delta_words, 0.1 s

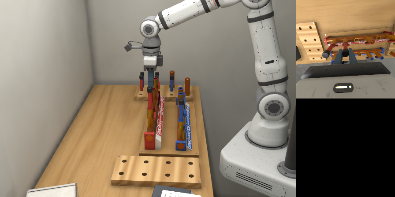R 0 508 1191, -1 100 0, 8 0 100, 19. Base. Camera 749, -1 43 90, 100 2 0

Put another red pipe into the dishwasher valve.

R left 1 up 2 tipright 1 close 19 B500500500
